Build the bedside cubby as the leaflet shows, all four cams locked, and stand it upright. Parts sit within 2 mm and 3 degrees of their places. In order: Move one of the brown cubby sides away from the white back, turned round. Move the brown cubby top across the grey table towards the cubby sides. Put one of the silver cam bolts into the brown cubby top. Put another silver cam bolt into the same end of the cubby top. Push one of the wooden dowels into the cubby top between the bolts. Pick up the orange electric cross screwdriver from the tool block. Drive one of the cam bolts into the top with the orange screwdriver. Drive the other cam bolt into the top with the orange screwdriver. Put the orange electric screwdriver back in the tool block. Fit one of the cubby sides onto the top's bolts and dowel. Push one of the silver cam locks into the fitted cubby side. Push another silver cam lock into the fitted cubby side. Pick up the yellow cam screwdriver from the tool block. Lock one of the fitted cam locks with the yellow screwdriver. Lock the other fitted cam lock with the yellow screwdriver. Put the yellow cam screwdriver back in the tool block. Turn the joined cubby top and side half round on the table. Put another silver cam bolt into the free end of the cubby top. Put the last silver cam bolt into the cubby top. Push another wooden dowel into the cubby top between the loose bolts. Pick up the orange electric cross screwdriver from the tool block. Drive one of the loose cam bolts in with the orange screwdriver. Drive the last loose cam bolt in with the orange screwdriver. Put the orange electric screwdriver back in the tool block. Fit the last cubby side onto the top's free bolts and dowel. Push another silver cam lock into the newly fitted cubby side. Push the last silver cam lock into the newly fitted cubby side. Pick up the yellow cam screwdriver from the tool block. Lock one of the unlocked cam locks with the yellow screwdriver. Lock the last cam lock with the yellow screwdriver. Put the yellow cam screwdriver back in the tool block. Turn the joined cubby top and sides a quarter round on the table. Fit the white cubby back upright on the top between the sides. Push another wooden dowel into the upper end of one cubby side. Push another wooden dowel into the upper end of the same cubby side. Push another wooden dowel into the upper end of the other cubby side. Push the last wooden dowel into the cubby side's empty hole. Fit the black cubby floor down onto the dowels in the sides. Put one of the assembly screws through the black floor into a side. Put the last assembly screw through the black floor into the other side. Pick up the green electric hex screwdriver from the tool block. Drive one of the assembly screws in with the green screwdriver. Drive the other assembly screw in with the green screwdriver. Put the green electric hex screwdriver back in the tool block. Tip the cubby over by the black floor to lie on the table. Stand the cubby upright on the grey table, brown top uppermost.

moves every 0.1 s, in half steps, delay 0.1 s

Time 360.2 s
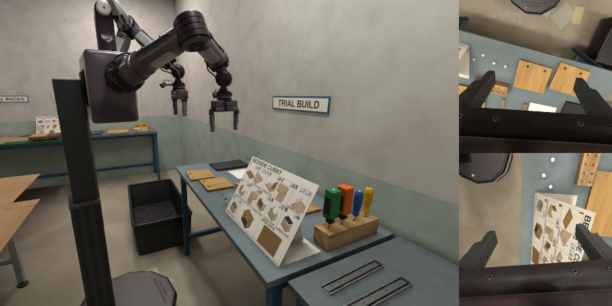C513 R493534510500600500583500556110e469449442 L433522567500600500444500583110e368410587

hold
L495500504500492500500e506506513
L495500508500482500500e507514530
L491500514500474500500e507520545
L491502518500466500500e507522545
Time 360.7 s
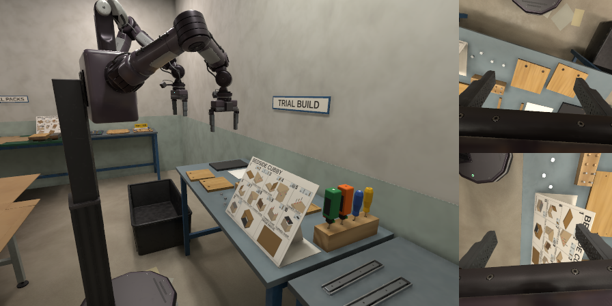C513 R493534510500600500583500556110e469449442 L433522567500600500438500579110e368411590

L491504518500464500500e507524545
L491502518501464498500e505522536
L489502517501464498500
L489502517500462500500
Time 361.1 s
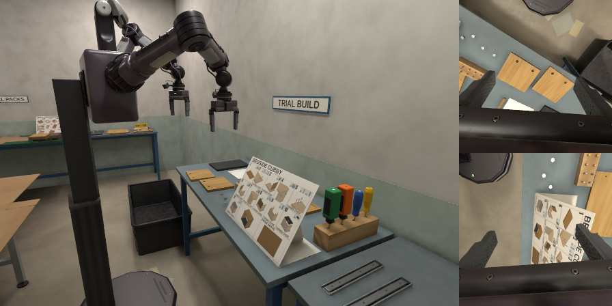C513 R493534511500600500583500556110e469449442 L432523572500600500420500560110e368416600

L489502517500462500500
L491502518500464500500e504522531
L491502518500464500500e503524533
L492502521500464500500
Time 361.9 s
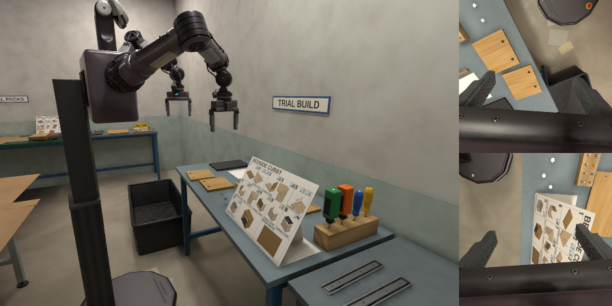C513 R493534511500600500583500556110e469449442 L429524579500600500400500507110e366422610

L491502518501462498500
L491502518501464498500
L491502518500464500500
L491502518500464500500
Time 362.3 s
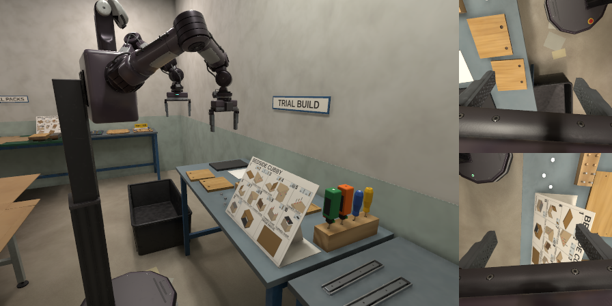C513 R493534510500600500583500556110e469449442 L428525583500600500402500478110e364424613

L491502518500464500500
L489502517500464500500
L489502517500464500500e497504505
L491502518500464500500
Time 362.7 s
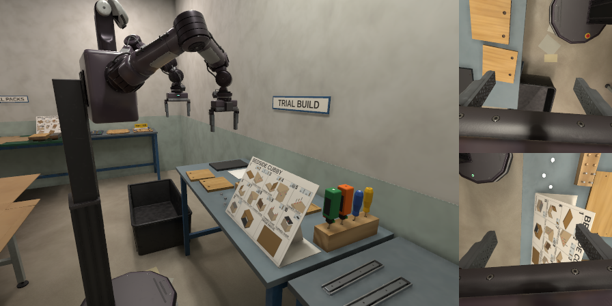C513 R493534511500600500583500556110e469449442 L427525587500600500412500452110e362426616

L491502518500462500500
L491502518500462500500
L491502518500464500500
L491502518500464500500
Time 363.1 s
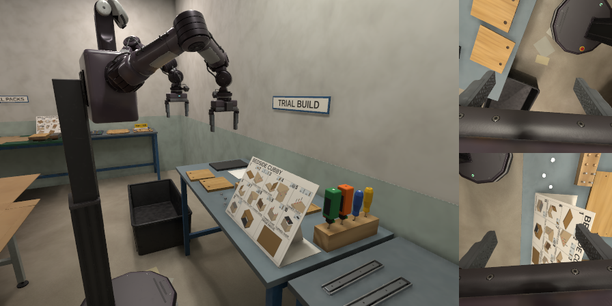C513 R493534510500600500583500556110e469449442 L425526591500600500430500429110e360427618

L489502517501464498500
L489502517503464499500
L490502515502464501500
L492502516500464500500e499524521
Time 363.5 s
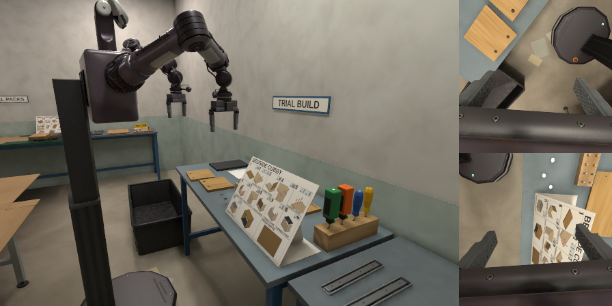C513 R493534511500600500583500556110e469449442 L424527595500600501452500412110e358429621

L491502518500464500500e496526521
L492504516500466500500
L494502510500478500500
hold
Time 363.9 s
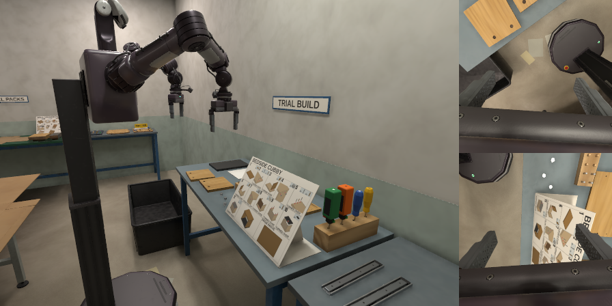C513 R493534511500600500583500556110e469449442 L423527599499600500478500402110e356434624

R497498498
hold
hold
hold
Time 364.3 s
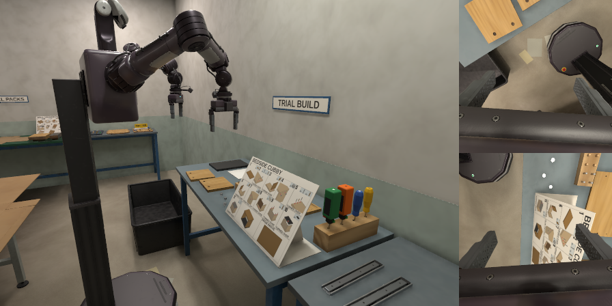C513 R493534510500600500583500556110e469449442 L422527599499600500482500402110e356434625

L496498500
hold
hold
L496498500
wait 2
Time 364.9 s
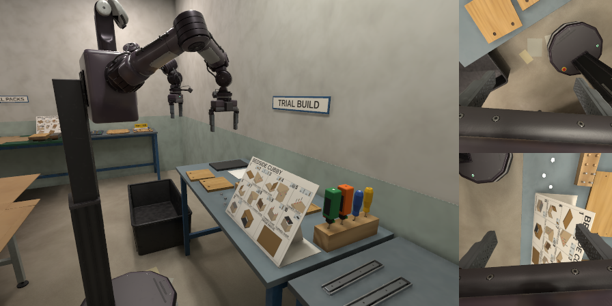C513 R493534511500600500583500556110e469449442 L422527599499600500481500402110e356434625

L495502508500484500500
L491502514500468500500
L491502518500464500500
L491502518501464498500
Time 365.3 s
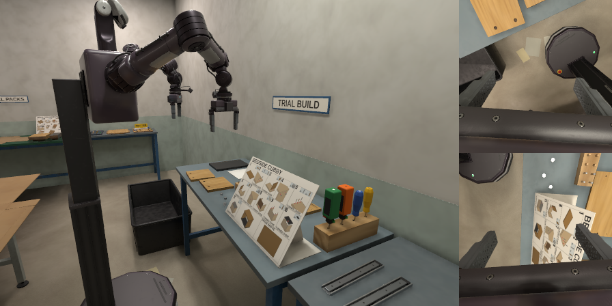C513 R493534511500600500583500556110e469449442 L421528601499600500500500400110e354435626

L491502518501462498500
L489502517500462500500
L490502515500464500500
L492502516500464500500e496504502
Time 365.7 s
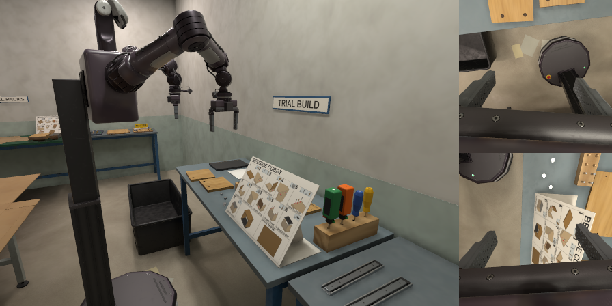C513 R493534511500600500583500556110e469449442 L420528605500600500525500403110e352437628

L492502516500464500500e496502502
L491502518500464500500
L491502518500462500500
L492502516500462500500
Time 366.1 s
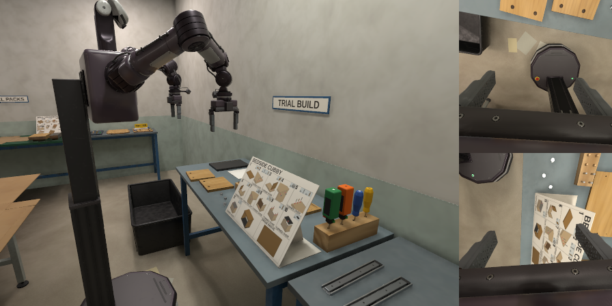C513 R493534511500600500583500556110e469449442 L419529609499600500551500414110e350439629

L492502516500464500500
L490502515500464500500
L490502515501464498500
L492502516501464498500
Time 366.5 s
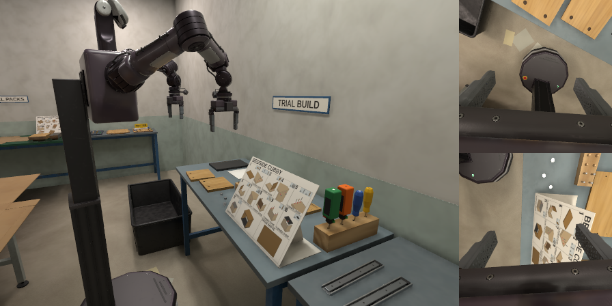C513 R493534511500600500583500556110e469449442 L417530613499600500574500432110e348441630

L491502518500464500500e497502501
L491502518500464500500
L492502516500464500500
L490502515500462500500
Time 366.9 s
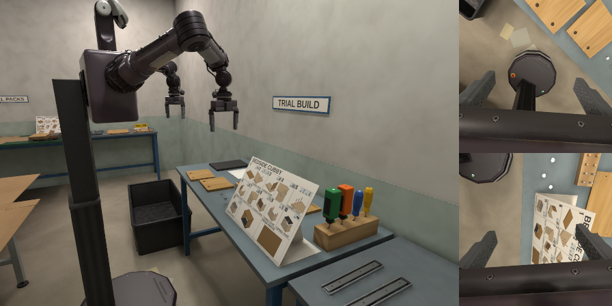C513 R493534511500600500583500556110e469449442 L416531617500600500590500455110e345443631

L490502515502462501500
L492502516502464501500
L492502516500464500500
L492502516500464500500
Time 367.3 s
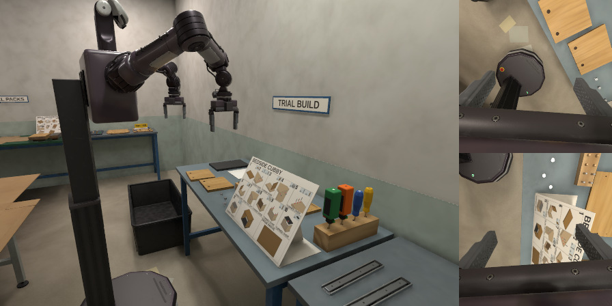C513 R493534511500600500583500556110e469449442 L415531621499600500599501483110e344445632

L492502516500464500500
L492502516500464500500e496502502
L492502516500464500500e497502501
L492502516500464500500e496506502
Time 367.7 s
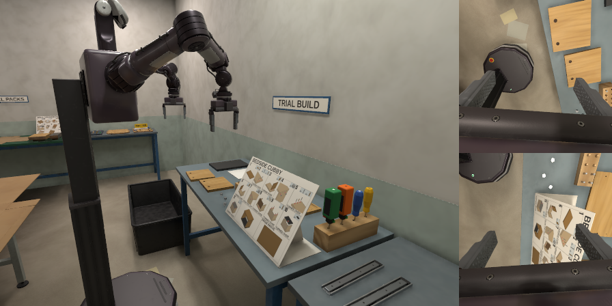C513 R493534511500600500583500556110e469449442 L413532625500600500599501514110e342447633

L490502515500462500500e495508504
L490502515500462500500e498506503
L492502516500464500500
L492502516500466500500
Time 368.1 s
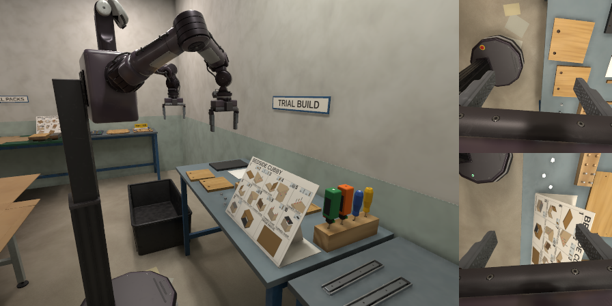C513 R493534511500600500583500556110e469449442 L412533628500600499592501539110e340448634

L493500512501472498500
L495500508503480499500
L496500502502490501500
hold
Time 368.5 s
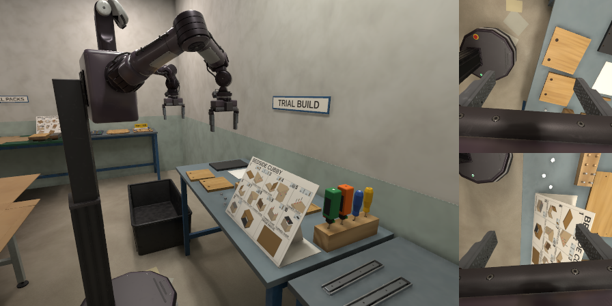C513 R493534511500600500583500556110e469449442 L411533631500600500583500556110e338450634

hold
hold
B501501499
B505505493
B512513482
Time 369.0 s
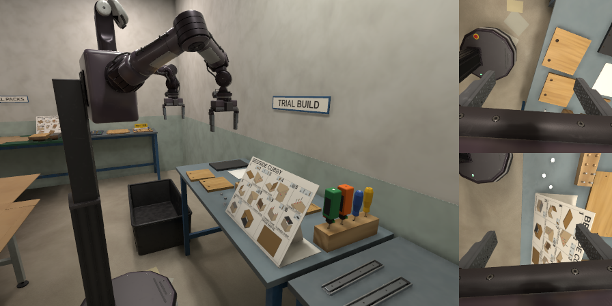C513 R493534511500600500583500556110e469449442 L411533631500600500583500556110e339450635

B521523468
B530532456
B537538448
B541541442
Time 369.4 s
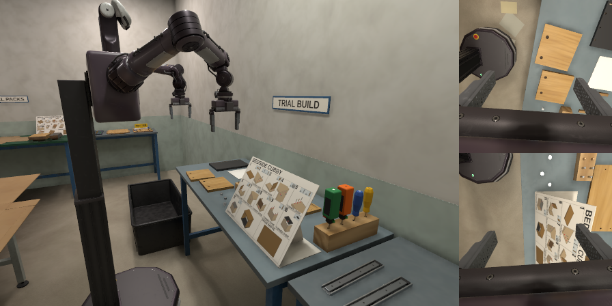C513 R494534510500600501588500548110e465449445 L424533637500600501588500548110e353450648

B543543438
B543544438
B541542441
B537537446
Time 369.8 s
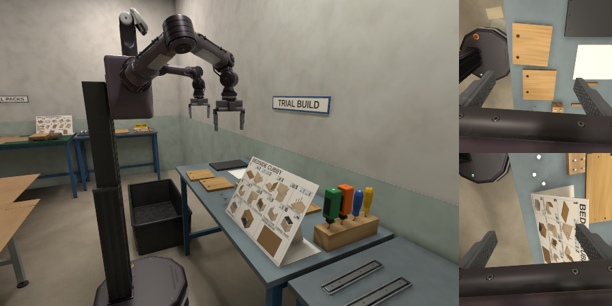C513 R499534513500600500595500531110e457449453 L453534651500600500595500531110e384450673

B531531455
B524524466
B515516477
B506507490
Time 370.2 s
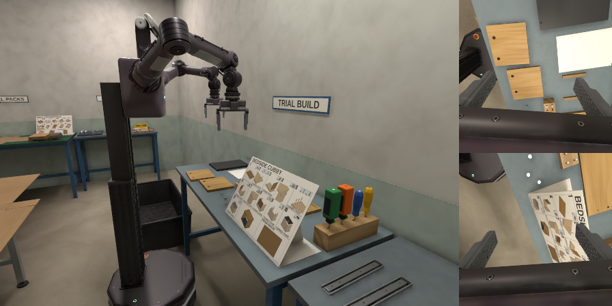C513 R502534513500600500599500517110e452449459 L477534656500600500598500517110e412450688

hold
hold
hold
hold
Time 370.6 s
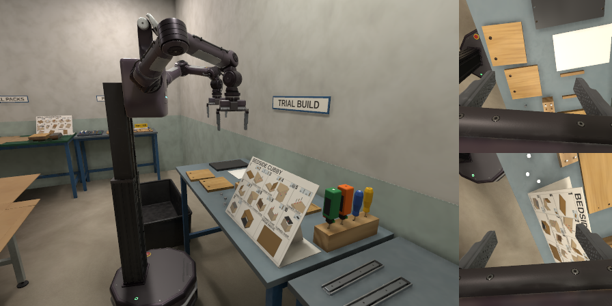C513 R502533512500600500599500515110e451449459 L479533655500600500599500515110e414450690

hold
hold
L498498502
hold
